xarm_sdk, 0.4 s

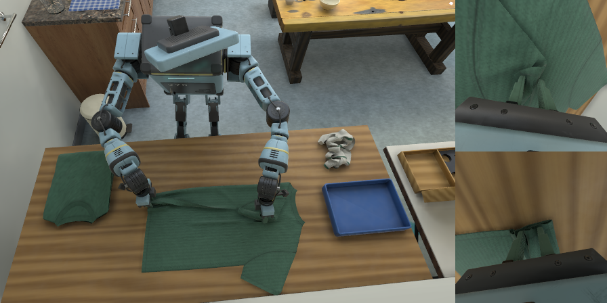R 667 -145 23, 10 3 -99, -99 -10 -10, 26. L 729 364 25, 32 3 -95, 94 9 32, 26. Base. Camera 1046 200 1172, -49 0 -87, -1 100 1
right.set_servo_cartesian([667.1, -145.3, 22.8, -174.3, 0.9, -83.9])
right.set_gripper_position(202)
left.set_servo_cartesian([728.7, 364.2, 24.8, 161.1, -0.1, 95.7])
left.set_gripper_position(200)
base.move(0.0, 0.0, 0.0)

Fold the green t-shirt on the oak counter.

right.set_servo_cartesian([692.6, -141.9, 40.0, -168.0, 0.7, -83.8])
left.set_servo_cartesian([755.3, 367.5, 39.2, 153.3, -0.3, 95.7])
